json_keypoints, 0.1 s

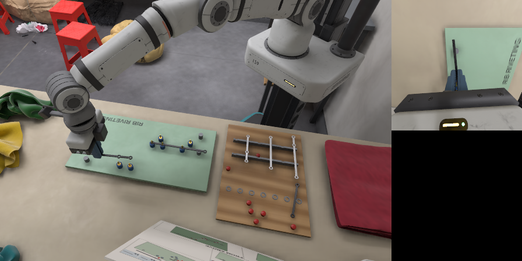R 812 -58 68, 0 0 -100, -72 -69 1, 4. Base. Camera 869 408 650, -42 -47 -77, -76 65 2
{"arm": {"points": [812.5, -57.6, 188.4, 820.8, -49.8, 68.3, 803.2, -66.6, 68.4]}, "base": [0.0, 0.0, 0.000]}

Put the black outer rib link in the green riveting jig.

{"arm": {"points": [814.8, -60.5, 182.0, 823.0, -54.7, 62.0, 807.6, -67.4, 62.0]}, "base": [-0.1, 0.0, 0.000]}
